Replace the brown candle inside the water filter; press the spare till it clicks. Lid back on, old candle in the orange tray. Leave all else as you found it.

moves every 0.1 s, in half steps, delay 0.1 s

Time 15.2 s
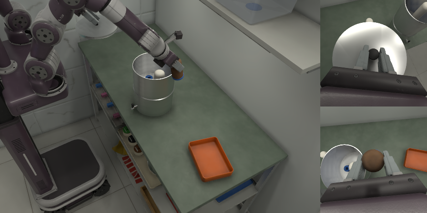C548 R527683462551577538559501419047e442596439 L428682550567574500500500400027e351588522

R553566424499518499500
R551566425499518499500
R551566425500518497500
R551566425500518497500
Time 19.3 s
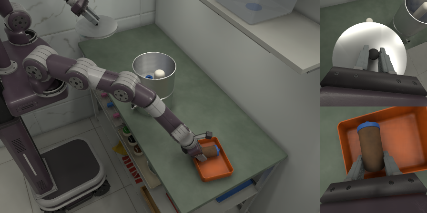C548 R557761412552584513523500403048e475668418 L428682550567574500500500400027e350589522

hold
hold
R496496502
R496498502500500500510
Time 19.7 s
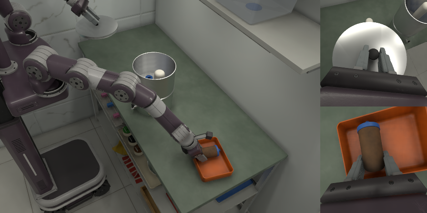C548 R557761411552584512523500403048e475668418 L428682550567574500500500400027e350589522

R496498502500500500509
hold
hold
hold
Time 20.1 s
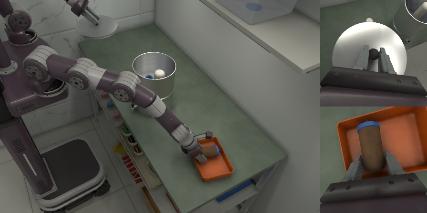C548 R557761411552584512523500403057e475668418 L428682550567574500500500400027e350589522

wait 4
R497496503499500501500
hold
hold
R497494500
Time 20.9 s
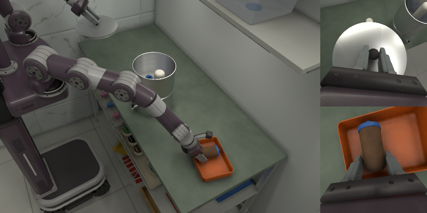C548 R557761412552585512523500403057e475668419 L428682550567574500500500400027e350589522

R494472503501500496500
R492446509504498493515
R489422527502494491500
R488410549502490491500
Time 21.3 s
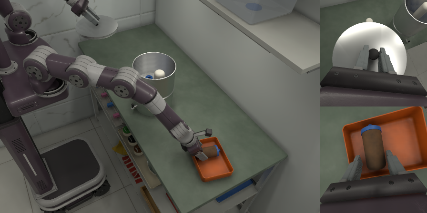C548 R556751414555582514525500403072e475656419 L428682550567574500500500400027e350589522

R487414571503488494500
R485426586503486497500
R484434596501482499500
R485438600501482499500
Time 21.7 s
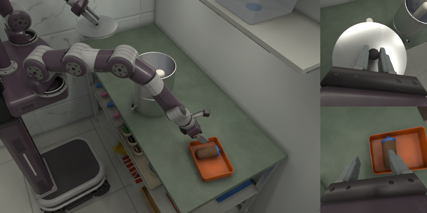C548 R554735431556580520534500406072e474639427 L428682550567574500500500400027e350589522

R484442601503482500500
R484442601503482500500
R484440601501480499500
R482440600501480499500
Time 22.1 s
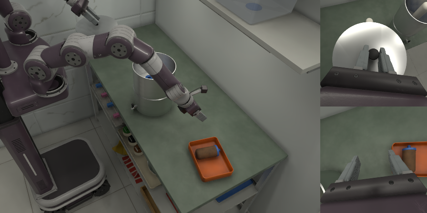C548 R552723453554579528546500411072e470629438 L428682550567574500500500400027e350589522

R484440599503482500500
R485442600503482500500
R485442600501482499500
R484442599501482499500
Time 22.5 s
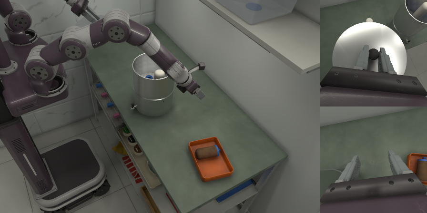C548 R549712471551579535556500417072e466621447 L428682550567574500500500400027e350589521

R485440597501482499500
R485440597501482499500
R485442597503482500500
R484444599503482500500
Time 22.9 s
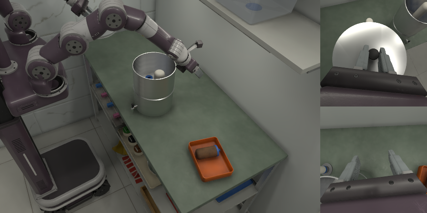C548 R546699495546578543568500426072e462617456 L428682550567574500500500400027e350589521

R478450599501480499500
R470458599500480500500
R458474600497480500500
R447490598496480502500
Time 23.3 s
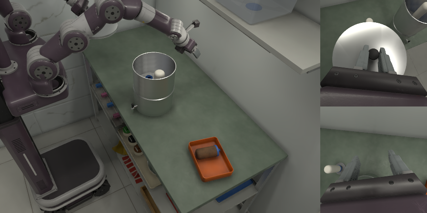C548 R540691517539578548577500437072e459616465 L428682550567574500500500400027e350589521

R437510588494480503500
R429526579494480503500
R424542569493482505500
R421554558492484506500
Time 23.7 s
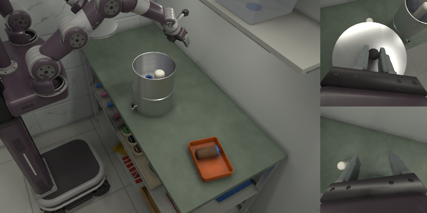C548 R527695533532581549585499447072e455618474 L428682550567574500500500400027e350589521

R420560549490486505500
R420562547490486505500
R420564547492486506500
R420564544490484508500
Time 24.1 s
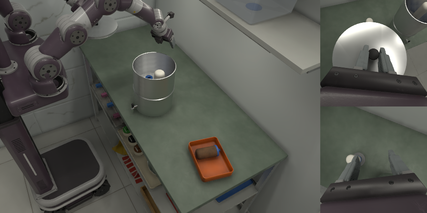C548 R508710546522586545591499458072e451621483 L428682550567574500500500400027e350589521

R423560544490486505500
R426558543490486505500
R438546533493488505500
R456534522494492503500
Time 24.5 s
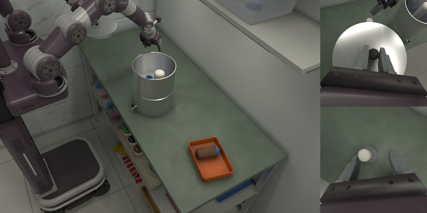C548 R493723555515590541594499467072e448627492 L428682550567574500500500400027e350589521

R476516511
hold
R499496499
hold
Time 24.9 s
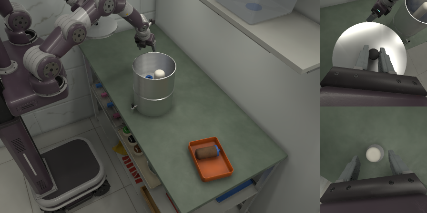C548 R490725557514591540595500469072e447629494 L428682550567574500500500400027e350589521

R500500500501500501494
R499516507
R498534511
R498542511
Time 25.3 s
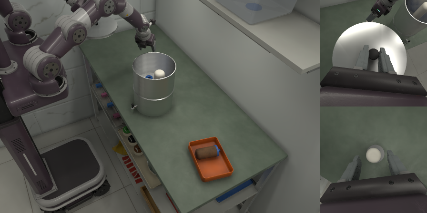C548 R490729558513591540595500469066e447632495 L428682550567574500500500400027e350589521

R499540507
R500540503
R500540500
R499538499
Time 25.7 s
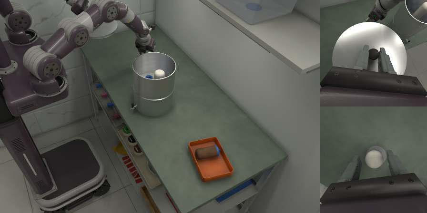C548 R490737560513591540595500469066e449640497 L428682550567574500500500400027e350589521

R499532499
R497518497
R499504499
hold
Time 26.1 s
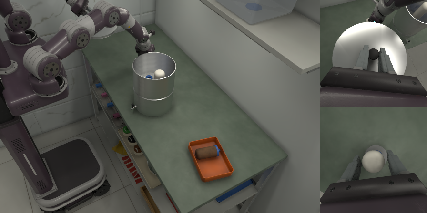C548 R490743560513591540595500469066e449644498 L428682550567574500500500400027e350589521

R500498497500500500460
R500498497500500500460
R500498497500500500460
R499498499500500500490
